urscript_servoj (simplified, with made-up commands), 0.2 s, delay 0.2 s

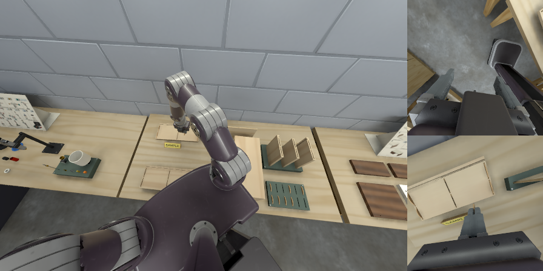R joints -1 53 19 93 -37 13 -95, 474 -210 940, 9 -13 -99, -74 -67 2, 3. L joints 81 9 34 119 0 18 -81, 105 463 1079, 0 0 -100, 1 -100 0, 94. Torso joints 876. Base. Head -34 60. Camera -3 -36 1735, 41 -28 -87, -57 -82 0
right: servoj([-0.0189, 0.9234, 0.3235, 1.6273, -0.6427, 0.2225, -1.6597])
right: rq_move(248)
left: servoj([1.4152, 0.1540, 0.5939, 2.0711, 0.0082, 0.3207, -1.4169])
left: rq_move(0)
set_torso([0.876])
set_base([0.000, 0.000, 0.0000])
set_head([-0.6009, 1.0496])

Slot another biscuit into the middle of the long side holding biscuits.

right: servoj([-0.0951, 1.3846, 0.0867, 1.2136, -0.3474, 0.3541, -2.0315])
right: rq_move(255)
left: servoj([1.4166, 0.1539, 0.5939, 2.0713, 0.0075, 0.3212, -1.4175])
